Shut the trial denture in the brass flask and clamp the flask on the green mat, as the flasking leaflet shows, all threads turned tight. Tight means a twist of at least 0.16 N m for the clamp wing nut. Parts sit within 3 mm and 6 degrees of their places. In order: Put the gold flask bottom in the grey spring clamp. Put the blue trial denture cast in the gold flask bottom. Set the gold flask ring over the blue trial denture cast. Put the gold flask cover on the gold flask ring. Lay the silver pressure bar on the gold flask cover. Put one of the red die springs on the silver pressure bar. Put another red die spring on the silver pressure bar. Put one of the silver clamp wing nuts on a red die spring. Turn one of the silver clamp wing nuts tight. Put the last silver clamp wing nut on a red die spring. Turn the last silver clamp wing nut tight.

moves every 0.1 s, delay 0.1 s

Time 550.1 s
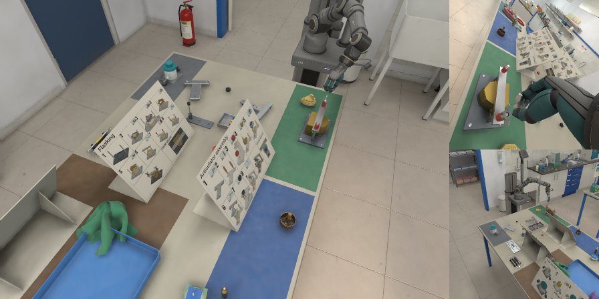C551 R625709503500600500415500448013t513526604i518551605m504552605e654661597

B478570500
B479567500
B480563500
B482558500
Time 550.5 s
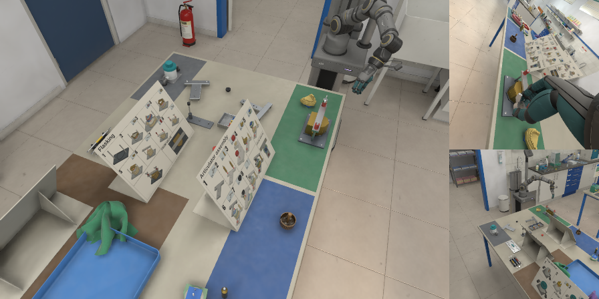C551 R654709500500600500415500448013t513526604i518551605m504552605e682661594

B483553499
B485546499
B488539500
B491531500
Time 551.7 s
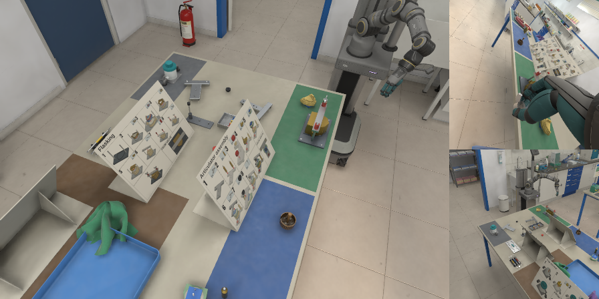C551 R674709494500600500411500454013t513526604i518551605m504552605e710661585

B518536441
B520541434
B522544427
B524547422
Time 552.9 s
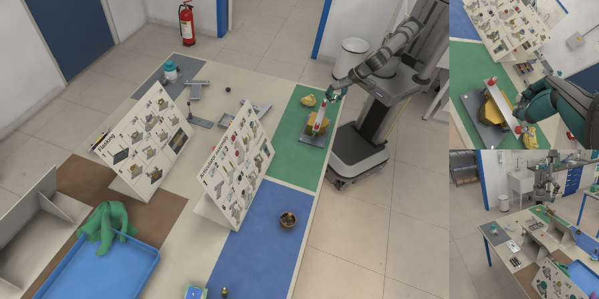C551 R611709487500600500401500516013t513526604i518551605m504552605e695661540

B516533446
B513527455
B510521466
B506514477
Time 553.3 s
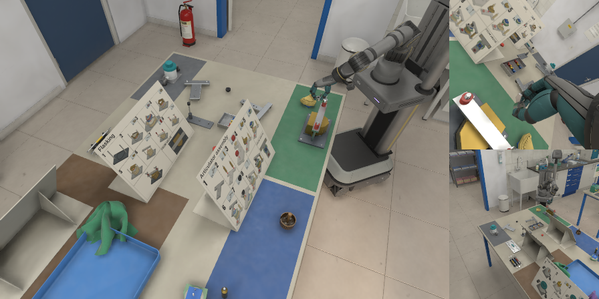C551 R598709490500600500404500529013t513526604i518551605m504552605e688661532

B503507488
hold
hold
hold
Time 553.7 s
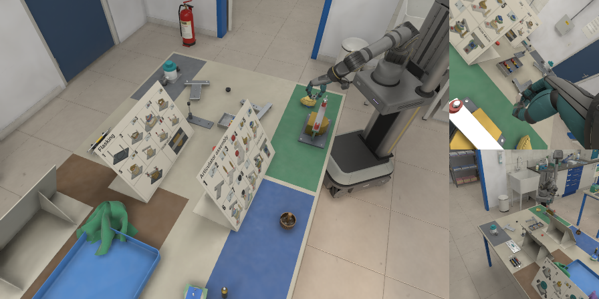C551 R596709492500600500405500531013t513526604i518551605m504552605e687661531

hold
R501502490500495500500
R502506479500489500500
R504510465500483500500
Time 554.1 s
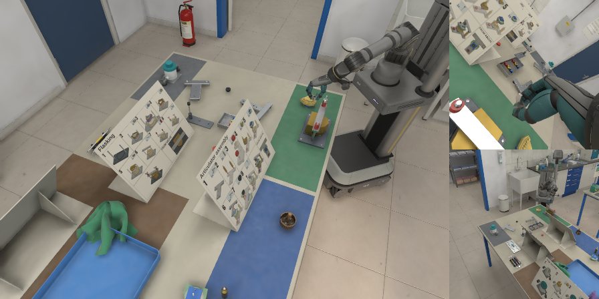C551 R596709489500600500404500527013t513526604i518551605m504552605e686661530

R505512457500479500500
R506512455500479500500i499495499m500495498
R507512458499480500500
R506512465499484500500t501510497i500494498
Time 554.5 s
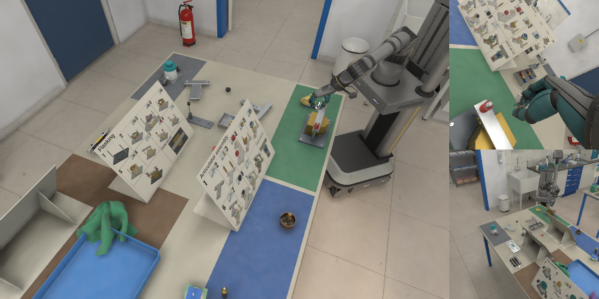C551 R598714475500600501400500505013t513526604i517551605m504551605e685666527

R505514474499487500500t501511497
R503516485i500493498
R501518493t501512497
R500514498i499493498
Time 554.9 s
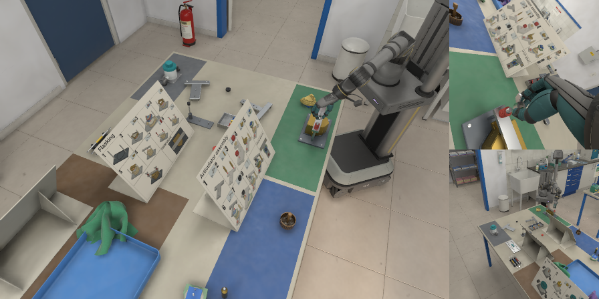C551 R600719468500600500400500494012t513526604i518551605m503551605e684668526

hold
hold
Rt501512496m500495497
Rt500513496i500492497
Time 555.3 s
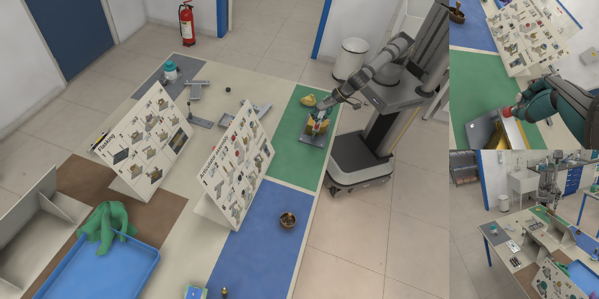C551 R600721468500600500400500494012t513526605i518551605m503551605e684669525

hold
R500500502
R500502503
R499504503
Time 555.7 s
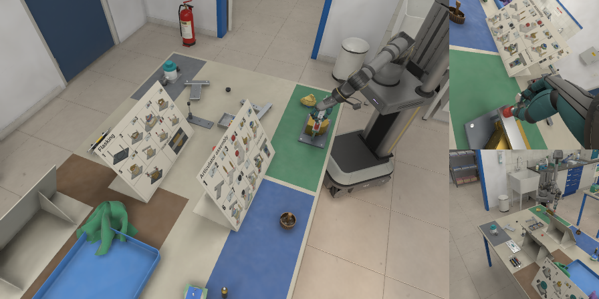C551 R600721468500600500400500494012t513527604i518550605m503551604e684668525

R499505503
R499505502
R500506502
R500505501
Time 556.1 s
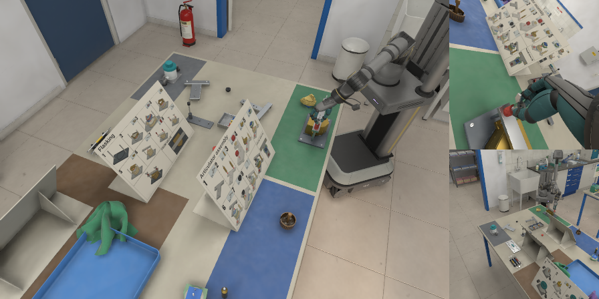C551 R600723469500600500400500494012t512527604i518550605m503551604e684668525

R500504501
R500503501
hold
hold
Rt501509497i499494498m501496499
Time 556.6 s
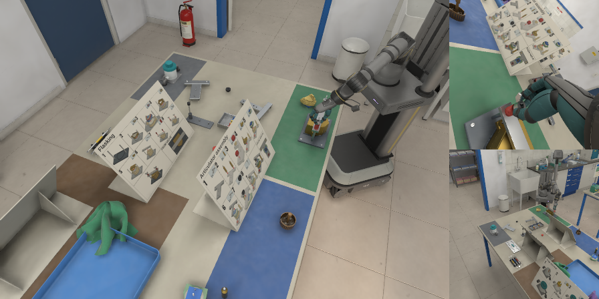C551 R600724469500600500400500494013t513526604i519552605m503552604e684669525

Rt500503499i500498499m500499499
R500501501t500499500i500501500m500501500
Rt500499500i500501500
Rt500498500i500502500m500502500
Rt500497500i500502500m500502500
Rt500494500i500506500m500506500
Rt500492500i499509500m500509501
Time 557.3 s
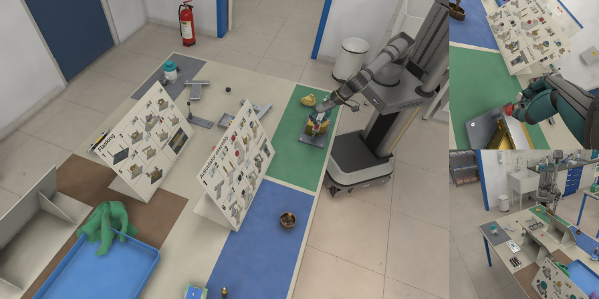C551 R600724469500600500400500494020t512523604i519555605m503555604e684669525

Rm500507501
hold
hold
hold
R500498501
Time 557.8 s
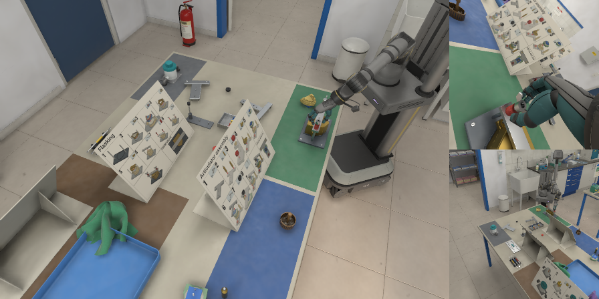C551 R600724469500600500400500494033t512517604i518563605m503562605e684669525

R500492501
R499484502
R498478505500500503500
R497476508499500506500
R496481510499500509500
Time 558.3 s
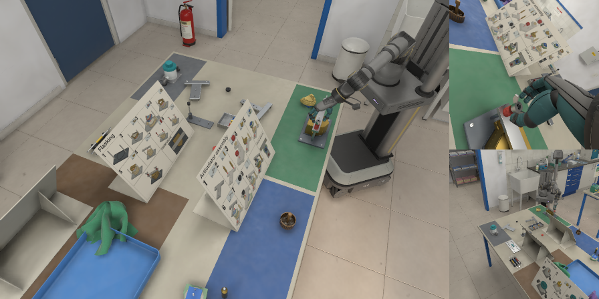C551 R599720469499600500400499494033t512516604i518563605m503562605e685667526

R496487510499500511500
R496493510500500511500
R496495509500500510500
R497497507
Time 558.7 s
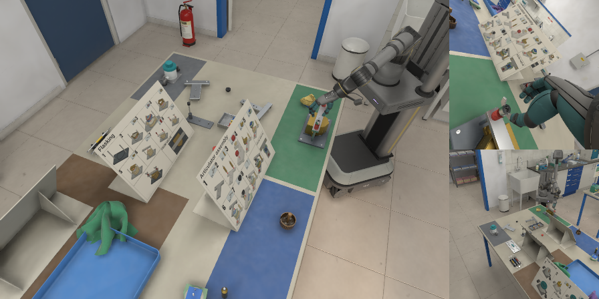C551 R598716472487599499401487494033t512516604i518563605m503562605e690662527

hold
hold
hold
R500500501
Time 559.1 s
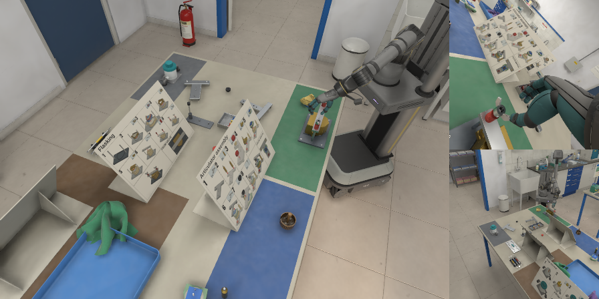C551 R597715473483599499402483494033t512516604i518563605m503562605e691662527

hold
Rt504501500i500503500m500501500
Rt525513498i501516500m500510502
Rt541531488i502535494m500527502
Rt540547474i504548481m500553489
Rt517554463i503537480m501552481
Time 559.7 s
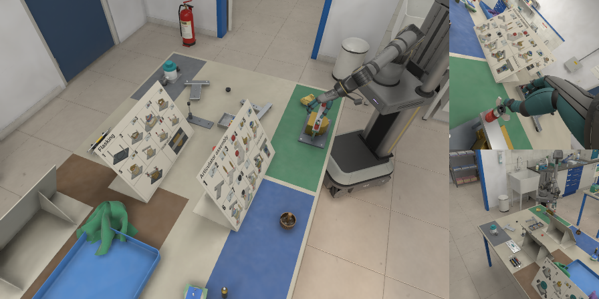C551 R597715473483599499402483494039t553543595i520597600m503592607e691662527

Rt496544467i502520485m501531484
Rt488526481i501508493m501511491
Rt494508493i500500501m500501499
Rt496496505i495481515m499486509
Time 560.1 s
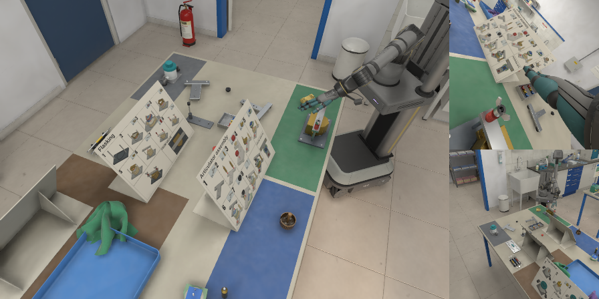C551 R597715473483599499402483494023t551585563i522618585m504623591e691662527

Rt493482511i492453523m499441511
Rt484471511i493435517m501422487
Rt475463501i498444505m502437464
Rt476469495m504470462
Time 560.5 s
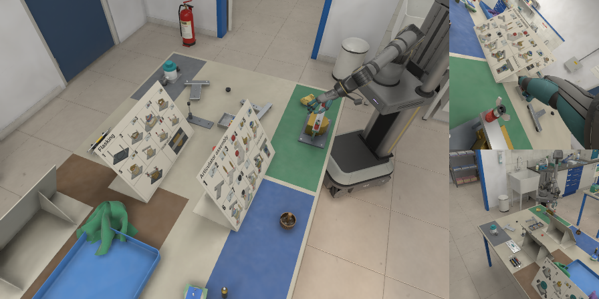C551 R597715473483599499402483494000t535559574i513556608m504545584e691662527

Rt483479494i501486497
Rt492490498m500498492
Rt496497498i500498499
R499503501t499499499m500500499
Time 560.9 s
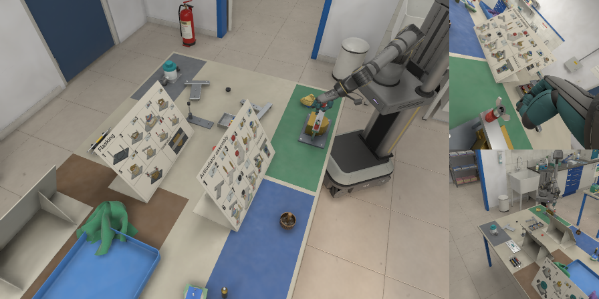C551 R597715473483599499402483494000t520537570i515540605m505537563e691662527

R499510501t499500498
R499517501t499500498i500501500
R499519500499500501500i500501500
R503516502t499501499i500501500
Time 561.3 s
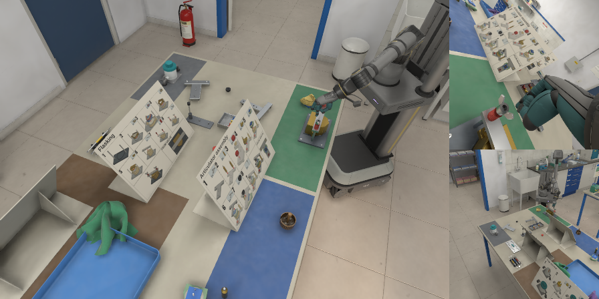C551 R597719473483599499402483494000t519536568i515538604m505537563e691663526

R510509506i500501500
R517504506500500500500i500501500
R521500502i500501500
R521500493
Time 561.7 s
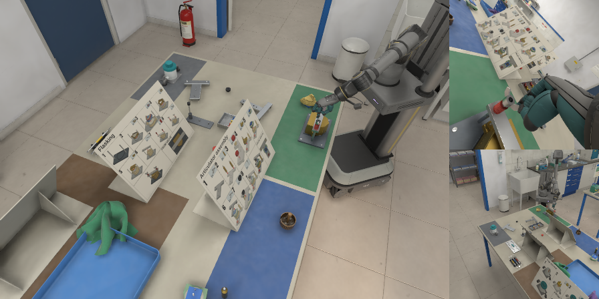C551 R601722474482598499402482494000t518536568i515539604m505537563e694660526

R517500485
R509500479
R500500476i499503501
R490500478
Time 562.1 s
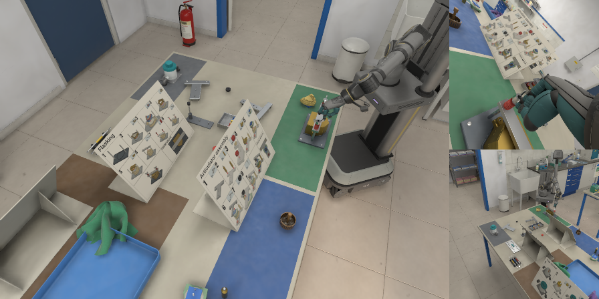C551 R605722469482598499402482494000t518536568i515538604m505537563e696662524

R482500484
R477500492
R475500502i499503501
R478500512
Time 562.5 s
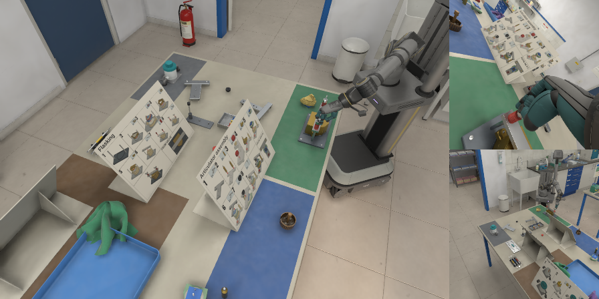C551 R599722464483598499402483494000t518537568i515538604m505537563e690668522

R483500520i499504501
R491500525i499505502
R500500526
R510499524i499505501
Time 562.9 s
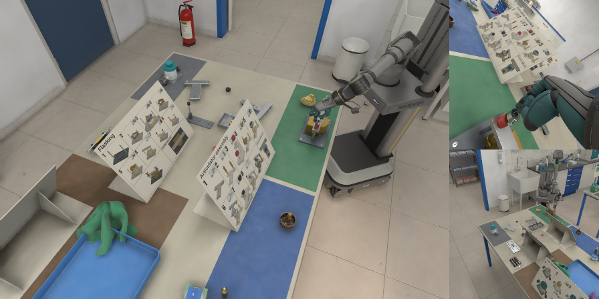C551 R595722471483598499402482494000t518537568i514541605m505537563e689666525

R518500518i499503501
R523500509i500499500
R525500498i500499500
R521500489i500497499
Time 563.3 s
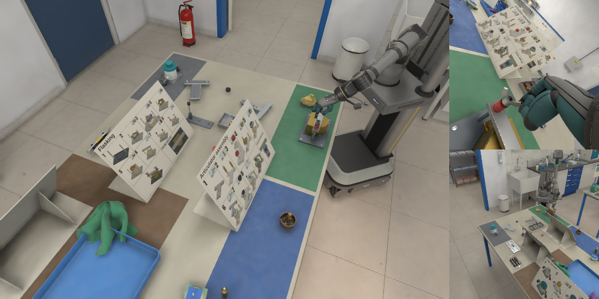C551 R601722474482598499402482494000t518537568i514546606m505537563e695660527

R516500481i500496499
R506500477i501495498
R497500476i501494498
R488500479i501494498
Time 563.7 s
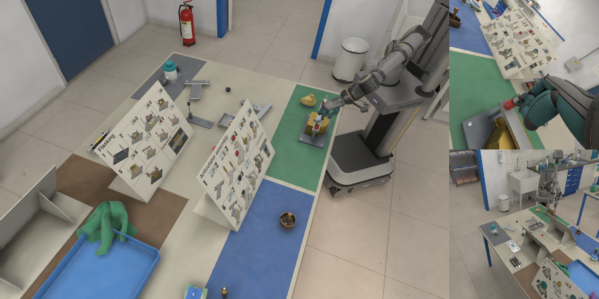C551 R605722468482598499402482494000t518537568i514542605m505537563e696663524

R480500485i500497499
R476500495i499501501
R474500505i499501501
R479500514i499502501
